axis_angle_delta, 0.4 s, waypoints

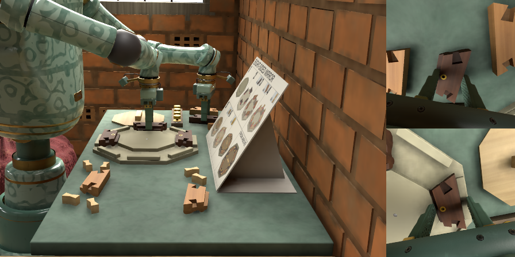R 324 162 860, 0 0 -100, -14 99 0, 60. L 494 326 848, 0 1 -100, -10 -99 0, 42. Base. Camera 611 -1246 1284, -10 95 -29, 99 11 2

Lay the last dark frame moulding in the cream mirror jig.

right position: 0.0 0.0 1.0; rotation: -0.92 0.24 0.30 0.3
left position: 0.0 -0.2 1.6; rotation: -1.00 -0.04 0.05 0.4; gripper: 3.1
base: 0.0 0.0 0.0
